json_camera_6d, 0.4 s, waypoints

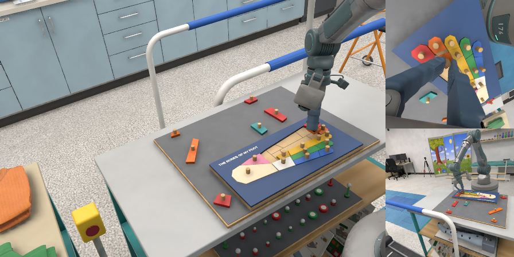R 360 -9 1050, 3 92 40, -35 38 -86, 11. Base. Camera 1508, -11 -81 -58
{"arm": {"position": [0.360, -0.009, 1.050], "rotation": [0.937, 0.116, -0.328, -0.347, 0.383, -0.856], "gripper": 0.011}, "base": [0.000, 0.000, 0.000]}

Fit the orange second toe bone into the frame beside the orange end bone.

{"arm": {"position": [0.361, -0.007, 1.050], "rotation": [0.941, 0.106, -0.323, -0.338, 0.381, -0.860], "gripper": 0.010}, "base": [0.000, 0.000, 0.000]}
